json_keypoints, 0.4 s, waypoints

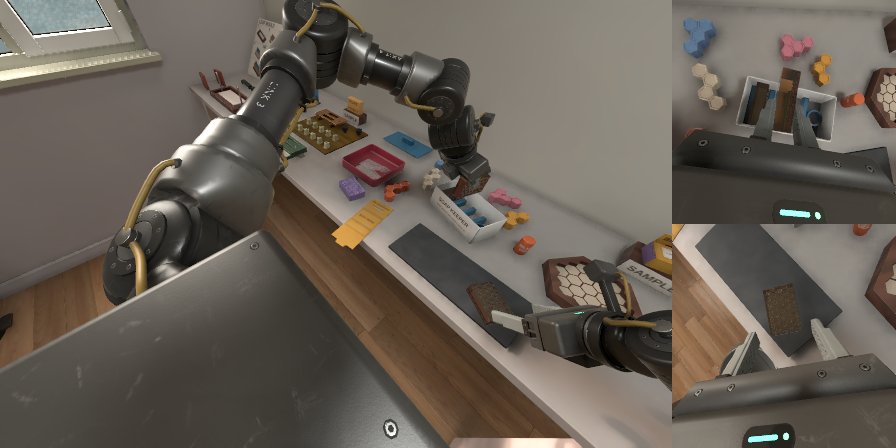R 469 -25 80, 28 48 -83, 86 -51 0, 73. L 684 224 130, 59 -19 -78, -30 -95 0, 24. Base. Camera 100 61 521, 42 51 -75, 77 -64 0
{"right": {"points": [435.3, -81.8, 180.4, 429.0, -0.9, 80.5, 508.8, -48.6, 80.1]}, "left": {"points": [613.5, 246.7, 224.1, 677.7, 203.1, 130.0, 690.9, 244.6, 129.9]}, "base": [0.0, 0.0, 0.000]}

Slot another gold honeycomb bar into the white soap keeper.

{"right": {"points": [435.6, -81.3, 180.6, 428.9, -0.6, 80.6, 508.8, -48.1, 80.1]}, "left": {"points": [613.3, 247.0, 205.8, 678.5, 206.2, 111.8, 690.0, 242.2, 111.7]}, "base": [-0.2, 0.0, 0.000]}
